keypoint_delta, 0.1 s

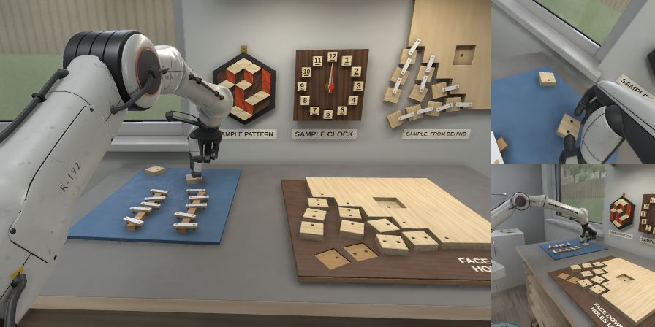R -174 350 935, -14 99 -3, -23 -1 97, 28, tips 24 32 155, 24 101 156, 9 62 105, -14 57 94, -30 55 85. Base. Camera 389, 0 32 95, 100 1 0

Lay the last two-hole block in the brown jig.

R500502502501499495499499504t500500500i500500500m500500499r500500500l500500500 B500500500
